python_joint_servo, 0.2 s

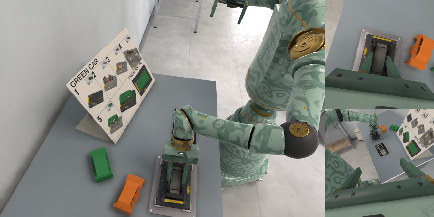R joints 63 42 -36 141 -115 86 -19, 330 -41 334, 12 81 -57, 99 -14 1, 110. L joints 43 78 -55 96 83 -106 -27, 380 599 62, -7 52 -85, 99 13 0, 37. Torso joints 358. Base. Camera 390 909 746, 12 -65 -75, -97 -25 6
right.servo_j([1.102, 0.732, -0.634, 2.456, -2.000, 1.500, -0.325])
right.gripper.move(0.110)
left.servo_j([0.744, 1.363, -0.968, 1.681, 1.449, -1.858, -0.475])
left.gripper.move(0.037)
torso.move(0.358)
base.move(0.000, 0.000, 0.000)

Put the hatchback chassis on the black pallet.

left.servo_j([0.723, 1.342, -0.979, 1.658, 1.412, -1.819, -0.482])
left.gripper.move(0.029)
